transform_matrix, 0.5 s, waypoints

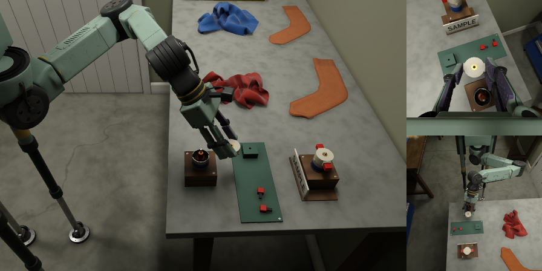R 727 -99 122, 55 -20 -81, -34 -94 0, 45. Base. Camera 621 -600 683, 6 68 -73, 100 -5 4
matrix: 0.767 -0.337 0.546 0.727 -0.275 -0.941 -0.195 -0.099 0.580 -0.001 -0.815 0.122; gripper: 0.045
base: 0.000 0.000 0.000

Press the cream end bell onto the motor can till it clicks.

matrix: 0.820 -0.026 0.572 0.664 -0.022 -1.000 -0.014 -0.098 0.572 -0.001 -0.820 0.134; gripper: 0.036
